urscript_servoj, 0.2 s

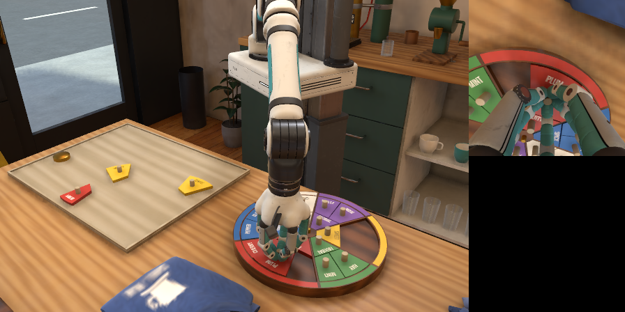R joints -60 63 60 -2 55 160, 413 604 44, 3 0 -100, -15 -99 -1, 8, tips 0 -11 147, 12 -4 146, 8 10 147, -7 10 146, -11 -3 146. Torso joints 758. Base. Camera 803 1179 637, -40 -79 -47, -88 47 -3
servoj([-1.0504, 1.1035, 1.0537, -0.0313, 0.9619, 2.7907])
rq_move(242)
set_thumb([0.000, -0.011, 0.147])
set_index([0.012, -0.004, 0.146])
set_middle([0.008, 0.010, 0.147])
set_ring([-0.007, 0.010, 0.146])
set_little([-0.011, -0.003, 0.146])
set_torso([0.758])
set_base([0.000, 0.000, 0.0000])

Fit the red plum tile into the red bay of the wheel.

servoj([-1.0389, 1.1264, 1.0140, -0.0015, 1.0013, 2.7629])
rq_move(255)
set_thumb([0.000, 0.000, 0.141])
set_index([-0.001, 0.000, 0.139])
set_middle([-0.001, -0.003, 0.137])
set_ring([0.001, -0.001, 0.138])
set_little([0.002, 0.001, 0.138])
